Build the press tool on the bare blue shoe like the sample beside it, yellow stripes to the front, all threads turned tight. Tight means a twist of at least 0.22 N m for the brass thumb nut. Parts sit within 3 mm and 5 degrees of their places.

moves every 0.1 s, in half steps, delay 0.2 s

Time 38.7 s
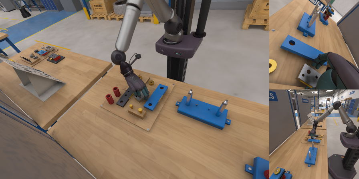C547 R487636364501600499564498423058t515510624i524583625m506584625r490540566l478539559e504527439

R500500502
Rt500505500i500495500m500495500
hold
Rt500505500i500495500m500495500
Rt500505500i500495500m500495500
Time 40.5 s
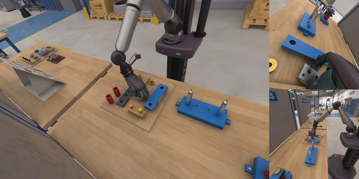C547 R487636364501600499564499423040t515520624i524575625m507575625r490540563l479540556e504527438

R480494485r500500497l500500498
R474498481t502532489i499484496m500485495l500501498
R474506483r500501497l500501498
R476508483
Rt502529489i498487497m499485495l500501498
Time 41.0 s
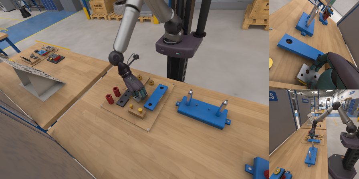C547 R484635362502600499565498424030t516526624i524570625m506573625r491540559l479540553e503529437

R489510495r499501499
hold
hold
Rr500502499
Rt502528490r500501499
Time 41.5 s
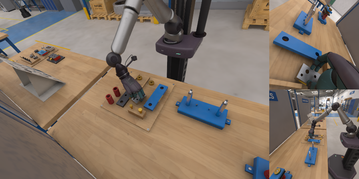C547 R482635360502600499564498424030t516526623i523570625m506573625r490542557l478541551e501531436

Rt501518495i499493499m500490497r500500501l500499501
Rt500499500i500505501m500502500r500499504l501498506
Rt500485501i500512501m500509501r500498509l501498505
Rt500482501i501514501m500511501l500499503
Rt500480501i501516500m500508500l500500502
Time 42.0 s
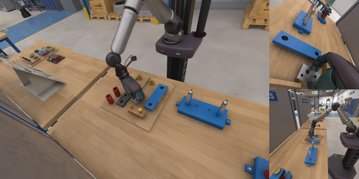C547 R481635360501600499564498423031t515527623i523571625m506574625r490542559l479540554e501531436

Rt500490500i500505500r500500502
Rt500499500i500500499l500500502
R500492502t500502500i500498500
R500474502t500503500l500500502
R500454502
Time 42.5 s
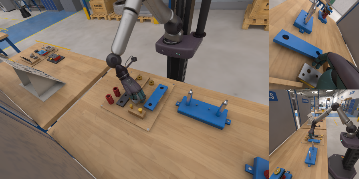C547 R481637360501600499564499424061t515508624i524584625m506584625r490540566l478539558e501531435

R504454502500498500500l501500501
R506468503500496500500
R506486503
R502494502
hold
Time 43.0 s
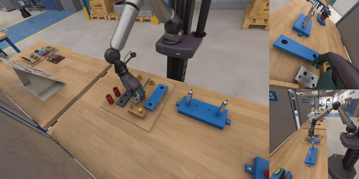C547 R482630360501600499565499424059t515510624i524584625m506584625r490540566l479539560e503528437

hold
R500516502
R500532502500498500500
R500542502e486520484
R500542502e488520484
R502534500
